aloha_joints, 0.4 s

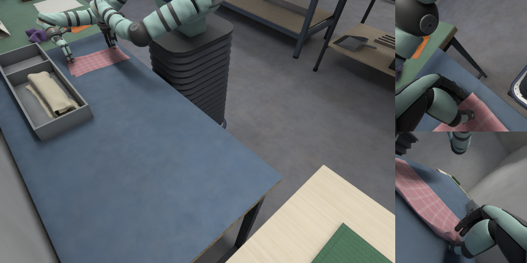R joints 38 27 1 68 122 -110 -42, 529 -205 22, 3 40 -92, 8 91 40, 20, tips 13 23 105, 18 56 105, 3 56 105. L joints 74 -3 -69 78 91 -94 24, 322 -187 20, 3 35 -94, 8 93 35, 20, tips 13 -23 105, 18 -56 105, 4 -55 105. Torso joints 259. Base. Camera 737 949 679, -43 -50 -75, -76 65 0
[1.300, -0.060, -1.205, 1.367, 1.592, -1.633, 0.426, 0.25, 0.013, -0.023, 0.105, 0.018, -0.056, 0.105, 0.004, -0.055, 0.105, 0.670, 0.480, 0.009, 1.184, 2.124, -1.926, -0.732, 0.25, 0.013, 0.023, 0.105, 0.018, 0.056, 0.105, 0.003, 0.056, 0.105, 0.259, 0.000, 0.000, 0.000]

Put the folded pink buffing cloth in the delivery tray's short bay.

[1.407, -0.072, -1.260, 1.333, 1.642, -1.539, 0.445, 0.27, 0.013, -0.020, 0.105, 0.018, -0.058, 0.105, 0.004, -0.058, 0.105, 0.661, 0.529, 0.016, 1.305, 2.100, -1.930, -0.565, 0.52, 0.012, 0.011, 0.105, 0.018, 0.067, 0.105, 0.003, 0.068, 0.105, 0.259, 0.000, 0.000, 0.000]
